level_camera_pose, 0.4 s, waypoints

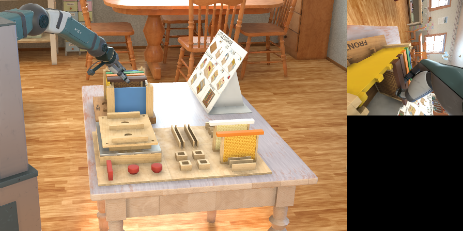R -175 648 2028, 63 76 15, -20 -3 98, 9, tips 17 30 124, 16 64 125, 7 45 63. Base. Camera 804, 1 37 93, 100 -2 0
R456662757563576515480497598009t500500500i500500500m500500500 B500500500

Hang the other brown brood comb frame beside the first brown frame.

R456657757563576515480498598011i500503501m500500501 B500500499
